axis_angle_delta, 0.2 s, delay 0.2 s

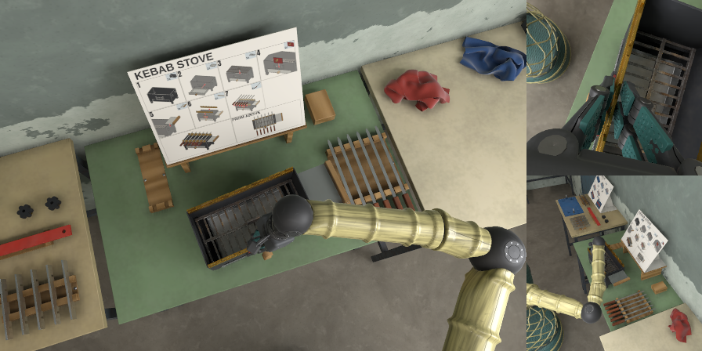R 661 -153 176, 0 33 -94, 100 -4 -1, 12. Base. Camera 540 -104 1221, 26 -13 -96, -43 -90 0

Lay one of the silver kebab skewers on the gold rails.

position: 0.0 0.1 -0.1; rotation: 0.81 0.58 0.03 0.2; gripper: 2.0
base: 0.0 0.0 0.0
